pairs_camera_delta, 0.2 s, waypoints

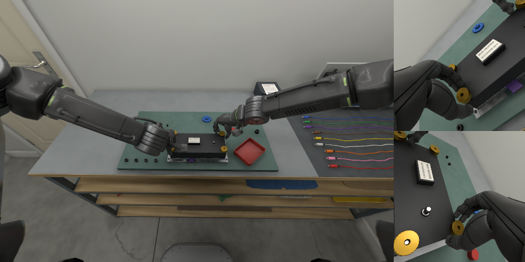R 102 11 615, 0 67 75, -68 -54 49, 32, tips 13 17 105, 20 61 106, 5 62 105, -8 34 55, -18 33 50. L -96 64 566, -1 66 75, -3 75 -66, 33, tips 13 -16 105, 20 -62 105, 5 -62 106, -8 -34 54, -18 -33 50. Base. Head 0 49. Camera 560, 0 -66 -75

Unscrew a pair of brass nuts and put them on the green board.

R: position x=+1 y=-2 z=+1 rotation rx=+0.5 ry=+9.1 rz=+10.4 grip=-1 thumb thumb_x=+0 thumb_y=+0 thumb_z=+0 index index_x=+0 index_y=+0 index_z=+0 middle middle_x=+0 middle_y=+0 middle_z=+0 ring ring_x=+0 ring_y=+0 ring_z=+0 little little_x=+0 little_y=+0 little_z=+0 | L: position x=+1 y=-1 z=+0 rotation rx=+0.2 ry=+9.5 rz=+10.5 thumb thumb_x=+0 thumb_y=+0 thumb_z=+0 index index_x=+0 index_y=+1 index_z=+0 middle middle_x=+0 middle_y=+0 middle_z=+0 ring ring_x=+0 ring_y=+0 ring_z=+0 little little_x=+0 little_y=+0 little_z=+0 | base forward=+0 left=+0 turn_left=+0.0 | head pan=-0.1 tilt=+0.0
